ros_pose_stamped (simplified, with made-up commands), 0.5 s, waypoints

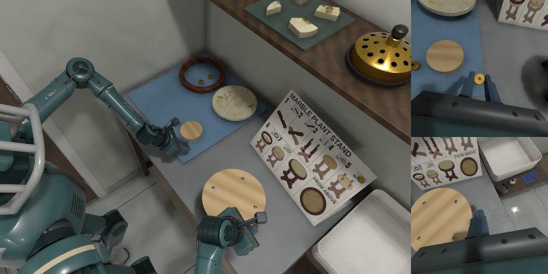R 476 -382 261, 56 -13 -82, -17 -98 4, 0. L 549 58 76, 62 -19 -76, -28 -96 1, 22. Base. Camera 235 -488 1073, 34 44 -83, 79 -61 -1
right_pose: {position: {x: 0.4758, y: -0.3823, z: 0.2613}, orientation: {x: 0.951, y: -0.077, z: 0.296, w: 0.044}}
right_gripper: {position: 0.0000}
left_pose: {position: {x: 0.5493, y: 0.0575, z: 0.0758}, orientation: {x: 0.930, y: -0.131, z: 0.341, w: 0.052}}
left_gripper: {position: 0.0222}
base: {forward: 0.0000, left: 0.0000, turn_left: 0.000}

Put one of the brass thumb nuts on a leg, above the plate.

right_pose: {position: {x: 0.4756, y: -0.3825, z: 0.2613}, orientation: {x: 0.951, y: -0.077, z: 0.296, w: 0.044}}
left_pose: {position: {x: 0.4821, y: -0.0335, z: 0.2461}, orientation: {x: 0.887, y: -0.298, z: 0.334, w: 0.114}}
left_gripper: {position: 0.0001}
base: {forward: -0.0001, left: 0.0000, turn_left: 0.000}
